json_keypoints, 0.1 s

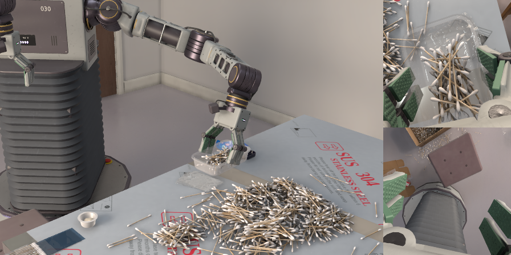R 506 37 246, 0 0 -100, 0 -100 0, 112. L 584 648 70, 33 -29 -90, -67 -74 -1, 91. Camera 1846 595 699, -92 -2 -40, -3 100 1
{"right": {"points": [506.2, 37.0, 366.0, 505.8, 102.7, 245.8, 505.9, -29.2, 246.1]}, "left": {"points": [544.9, 682.7, 177.6, 547.3, 607.2, 69.2, 621.2, 689.7, 70.0]}}

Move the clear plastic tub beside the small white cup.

{"right": {"points": [506.1, 37.0, 366.0, 505.9, 102.8, 245.9, 506.0, -29.1, 246.0]}, "left": {"points": [565.3, 639.2, 177.1, 569.1, 565.1, 69.0, 640.3, 643.0, 69.6]}}
